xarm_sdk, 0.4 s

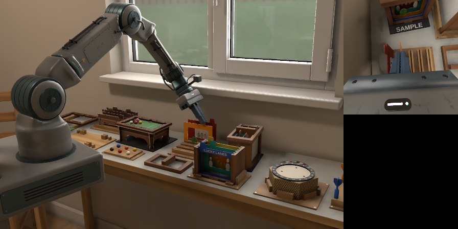R 687 -9 120, 16 -57 -80, -96 -27 0, 1. Base. Camera -315 -993 578, 62 73 -29, 75 -66 -3
arm.set_servo_cartesian([687.0, -8.7, 119.7, 179.9, -36.4, -74.5])
arm.set_gripper_position(7)
base.move(0.0, 0.0, 0.0)

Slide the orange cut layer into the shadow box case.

arm.set_servo_cartesian([687.0, -8.7, 141.6, 179.9, -36.4, -74.4])
arm.set_gripper_position(0)
base.move(-0.1, 0.0, 0.0)
